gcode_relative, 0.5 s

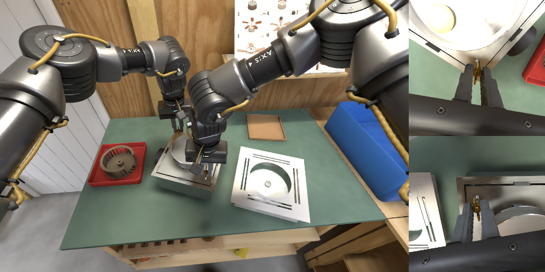R 444 -5 154, 0 0 -100, 6 100 0, 13. L 627 99 156, 0 0 -100, -13 99 0, 13. Base. Head 0 47. Camera 130 0 648, 68 0 -73, 0 -100 0

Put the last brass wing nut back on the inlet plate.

T1 G91 G1 X1.8 Y0.7 Z-22.6 A0.0 B0.0 C0.0 S0.0
T2 G91 G1 X1.0 Y-0.7 Z-24.1 A0.0 B0.0 C0.0 S0.0
